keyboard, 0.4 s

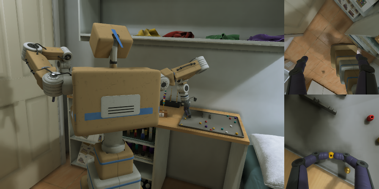R 380 516 1381, 29 95 3, 11 0 -99, 10, tips 0 -15 129, 0 12 130. L -494 385 1252, 0 100 0, 91 0 41, 126, tips 0 75 146, 0 -74 147. Base. Camera 521, 1 25 97, 100 -5 0

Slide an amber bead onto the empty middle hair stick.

R> r9 x10
